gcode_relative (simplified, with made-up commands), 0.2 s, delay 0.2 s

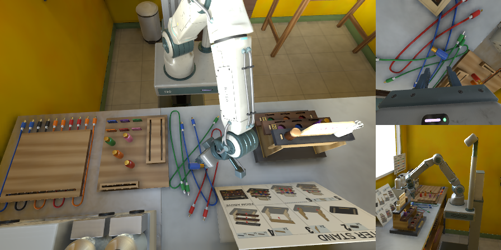R 533 73 123, -6 -32 -95, 63 -75 21, 42. Base. Camera 669 1 740, -40 3 -92, 6 100 1

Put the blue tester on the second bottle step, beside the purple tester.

G91 G1 X2.2 Y1.9 Z-3.7 A-3.3 B3.3 C6.2 S41.6
